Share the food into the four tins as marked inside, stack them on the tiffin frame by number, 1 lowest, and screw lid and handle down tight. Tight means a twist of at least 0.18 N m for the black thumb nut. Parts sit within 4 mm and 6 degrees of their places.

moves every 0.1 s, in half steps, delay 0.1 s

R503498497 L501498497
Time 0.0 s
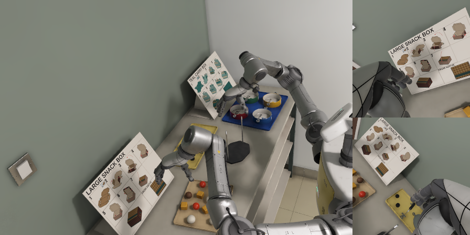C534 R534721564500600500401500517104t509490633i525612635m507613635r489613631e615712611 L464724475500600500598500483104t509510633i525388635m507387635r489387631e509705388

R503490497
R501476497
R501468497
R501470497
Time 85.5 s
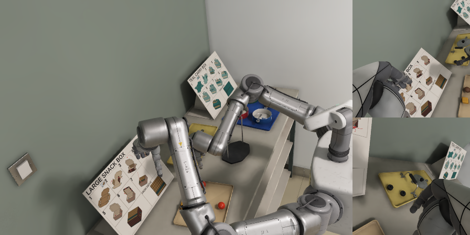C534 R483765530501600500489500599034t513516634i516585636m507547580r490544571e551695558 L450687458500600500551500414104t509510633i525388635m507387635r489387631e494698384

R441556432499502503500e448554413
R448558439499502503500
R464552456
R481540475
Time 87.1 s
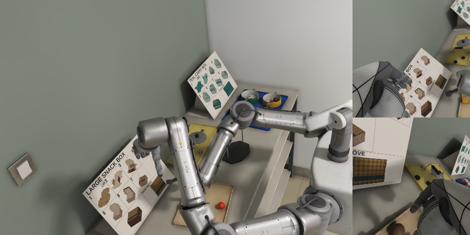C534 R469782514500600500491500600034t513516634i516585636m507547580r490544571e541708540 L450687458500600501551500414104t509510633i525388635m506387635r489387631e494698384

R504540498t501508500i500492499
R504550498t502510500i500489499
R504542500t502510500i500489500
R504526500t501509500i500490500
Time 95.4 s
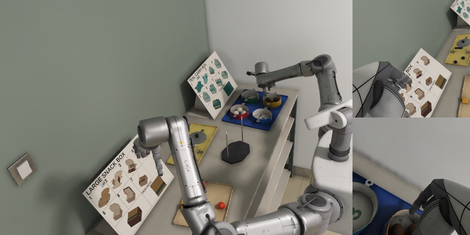C534 R602772688500600500562500579029t513519634i517583635m507546578r490544570e656704611 L450686459500600500551500414104t509510633i525388635m506387635r489387631e494698384

R414462439500480500500e470480502
R409472434500478500500e464482502
R410478431500478500500r500500501
R413480428500476500500
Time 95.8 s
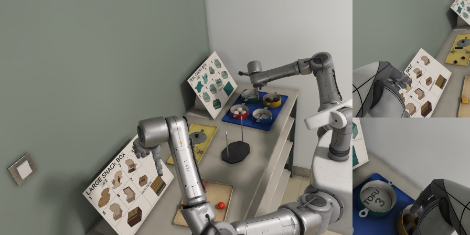C534 R587766677500600501551500586031t513518634i516583635m507547580r490544571e652701611 L450686459500600500551500414104t509510633i525388635m506387635r489387631e494698384

R415480427498476501500
R416482425498476501500
R418482424498476501500
R417480422498474501500e452480499
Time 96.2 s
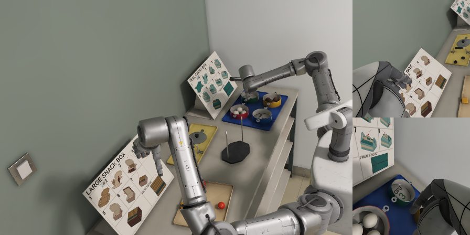C534 R569762662500600501535499593031t513518634i516583635m507547580r490544572e646699612 L450686459500600500551500414104t509510633i525388635m507387635r489387631e494698384

R421480420500474500500
R423480420500474500500
R424482417498474501500
R426480416498472501500e448482494
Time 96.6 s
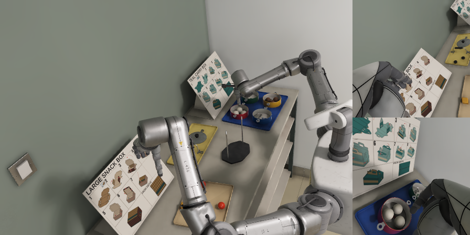C534 R549758643500600501515499599031t513518634i516583635m507547580r490544572e634695611 L450686459500600500551500414104t509510633i525388635m506387635r489387631e494698384

R429480415498472501500e449480491
R431480412498472501500e446482490
R432480411500474500500e443484489
R434480411500474500500e442484485
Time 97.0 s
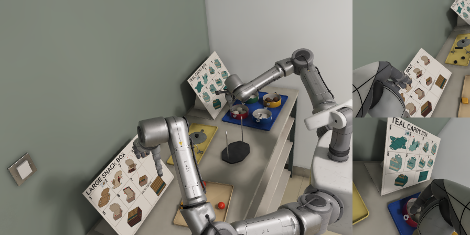C534 R534754625500600500495500600031t513518634i516583635m507547580r490544572e624691609 L450686459500600500551500414104t509510633i525388635m506387635r489387631e494698384

R438480409498472501500e445484484
R439478406498472501500e445484482
R442478407500472500500e444484480
R443480405500472500500e442482476
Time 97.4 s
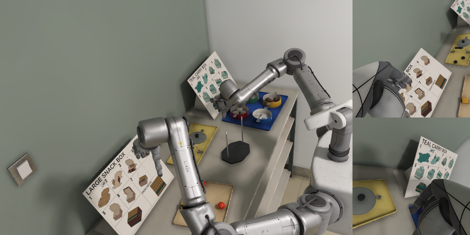C534 R522751609500600500478500598031t513518634i516583635m507547580r490544572e615688606 L450686459500600500551500414104t509510633i525388635m506387635r489387631e494698384

R444482404498472501500
R447486401499472503500
R450496402499474503500
R452508401498474501500e436496471
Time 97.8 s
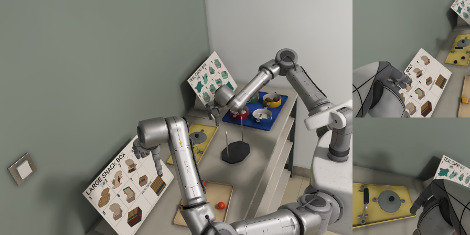C534 R509747586500600501456499590031t513518634i516583635m507547580r490544572e600684600 L450687458500600500551500414104t509510633i525388635m506387635r489387631e494698384

R454522402498474501500e435502469
R457532403498474501500e436510471
R462540403498474501500e434518471
R464544404500474500500e434520471
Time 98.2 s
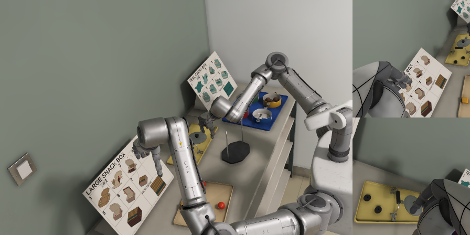C534 R500751567500600500442500582031t513518634i516583635m507547580r490544572e590684594 L450687458500600500551500414104t509510633i525388635m506387635r489387631e494698384

R466546404499474503500e432526468
R469546405499476503500e435526464
R470544404498476501500
R472544403498478501500
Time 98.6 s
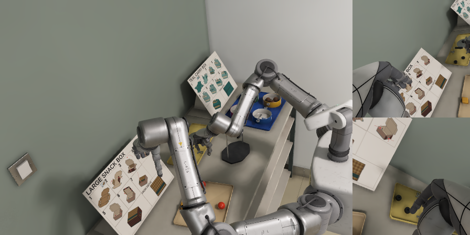C534 R492762544500600501427500568031t513518634i516583635m507547580r490544572e573690585 L450687458500600501551500414104t509510633i525388635m506387635r489387631e494698384

R473544401498478501500
R476546402498478501500e438532450
R478548407499480503500e442532449
R480550415499482503500
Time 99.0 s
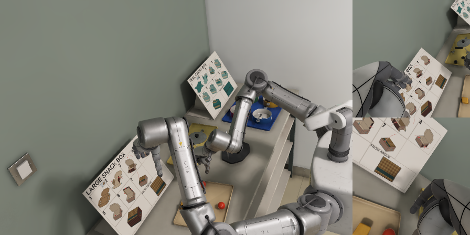C534 R486772523501600500417500556031t513518634i516583635m507547580r490544572e561696575 L450687458500600500551500414104t509510633i525388635m506387635r489387631e494698384

R487548438500486500500
R494540466498492501500
R499522487
hold
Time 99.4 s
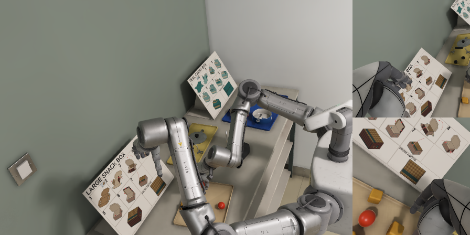C534 R483782512500600500413500549031t513518634i516583635m507547580r490544572e555702570 L450687458500600501551500414104t509510633i525388635m506387635r489387631e494698384

hold
hold
hold
hold
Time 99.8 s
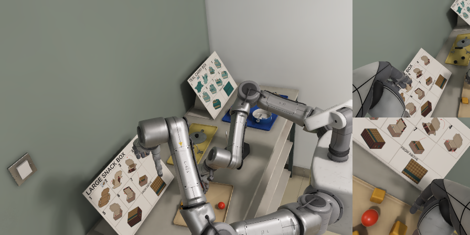C534 R483782512500600500413500549031t513518634i516583635m507547580r490544572e555702570 L450687458500600501551500414104t509510633i525388635m506387635r489387631e494698384

R503498503
R504498505
hold
hold
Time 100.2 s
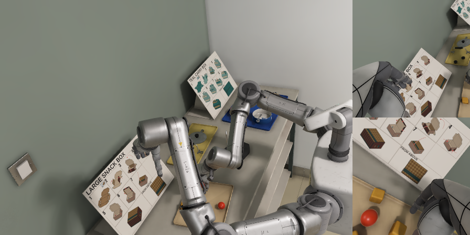C534 R483782512500600499413500549031t513518634i516583635m507547580r490544572e555702570 L450687458500600501551500414104t509510633i525388635m506387635r489387631e494698384

hold
R503512501t500503500i500497500
R503526501t501506500i500494500
R504538500t501509500i500491500
R503542501t501510500i500489500e489526494
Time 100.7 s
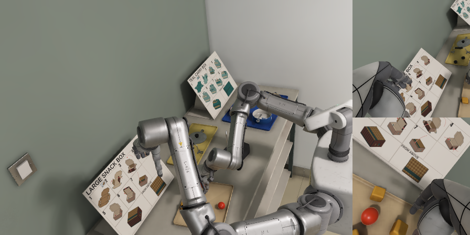C534 R483786512500600499413500549025t514522634i516579635m507547580r490544572e554705570 L450687458500600501551500414104t509510633i525388635m507387635r489387631e494698384

R503538501t502510500i501489500
R503526501t501509500i500495500
R504514500t500499500
Rt500501499i501495498m500500498r500500498
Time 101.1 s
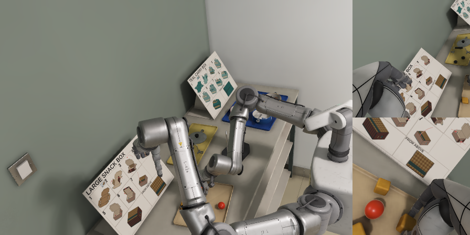C534 R483792512500600500413500549013t515530635i516571636m507547580r490544572e553708570 L450687458500600501551500414104t509510633i525388635m506387635r489387631e494698384

Rt500501499m500500497r500500497
Rt501506499i501494499m500500496
R502494499m500500497r500500497
R503474501m500500497r500500497
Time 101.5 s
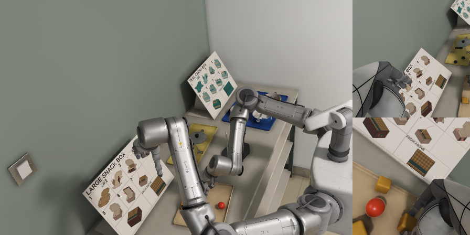C534 R483793512500600500413500549014t515529634i517569635m507547577r490544569e553709570 L450687458500600501551500414104t509510633i525388635m506387635r489387631e494698384

R502452506
R505432528502504499500r499501498
R508424555502510499500e535450527
R511436582500516500500e545458540
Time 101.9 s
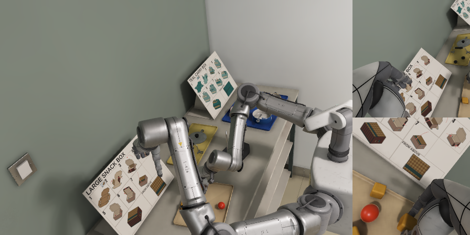C534 R483783516500600500414500550012t515530634i517569636m507547574r489544566e557701573 L450687458500600501551500414104t509510633i525388635m507387635r489387631e494698384

R512456601500518500500e550476551
R512476612500518500500e548490553
R515484613500520500500e548496552
R519488611500520500500e548498547
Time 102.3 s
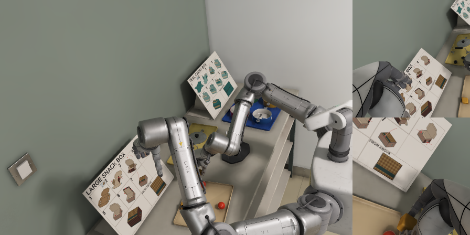C534 R485775537500600500421500561012t515530634i517569636m507547574r489545565e568697585 L450686458500600501551500414104t509510633i525388635m506387635r489387631e494698384

R521490613502520499500e549500544
R523490612502522499500e548500541
R525490611500522500500e547502539
R529490611500522500500e548502536
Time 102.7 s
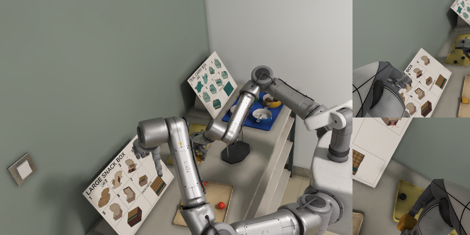C534 R489773560500600500431500572012t515530634i517569636m507547574r489545565e579696594 L450687458500600501551500414104t509510633i525388635m507387635r489387631e494698384

R531492611502522499500e547504534
R533494610503524501500e545506531
R535496609501524502500e544506527
R537496608500524500500e543506525
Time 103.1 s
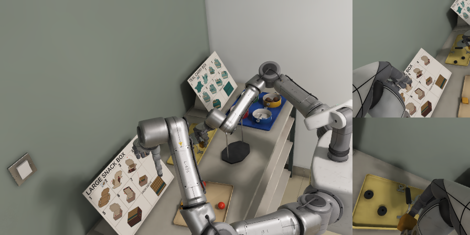C534 R495772584500600500444500583012t515530634i517569636m507547574r489545565e590697601 L450687458500600501551500414104t509510633i525388635m506387635r489387631e494698384

R539496607500524500500e541508524
R542500606502524499500e540510522
R546502604502524499500e538508519
R548500604502524499500
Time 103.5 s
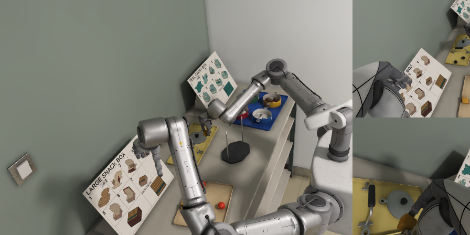C534 R502772604500600500457500590012t515530634i517569636m507547574r489545565e598698605 L450686458500600501551500414104t509510633i525388635m506387635r489387631e494698383

R548500604500524500500
R552502602500526500500
R555502600502526499500e531510513
R556500598503524501500e528506510
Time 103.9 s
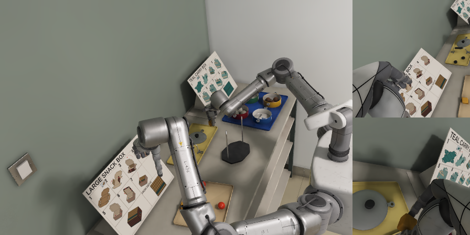C534 R513772628500600499476501597012t515530634i517569636m507547574r489545565e608700610 L450686459500600501551500414104t509510633i525388635m506387635r489387631e494698384

R556498598503524501500e528508510
R560500596502524499500e525510509
R562500596500524500500e525512509
R563500593500524500500e523512508
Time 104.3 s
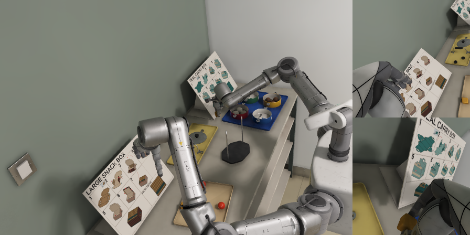C534 R523773646500600500491500600012t515530634i517569636m507547574r489545565e614701611 L450686459500600501551500414104t509510633i525388635m506387635r489387631e494698384

R567498591502524499500e520512507
R568500589502522499500e518512506
R570500590502522499500e516516506
R571500587503522501500e513512505
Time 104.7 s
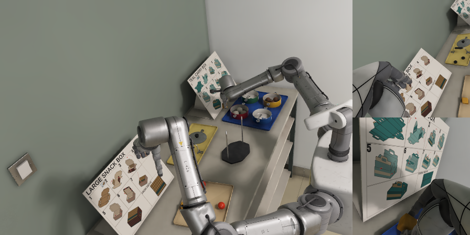C534 R538773668500600499510501600012t515530634i517569636m507547574r489545565e620704613 L450686459500600500551500414104t509510633i525388635m506387635r489387631e494698384

R575500586502522499500
R577498585502520499500
R578500582502520499500
R579502580503520501500
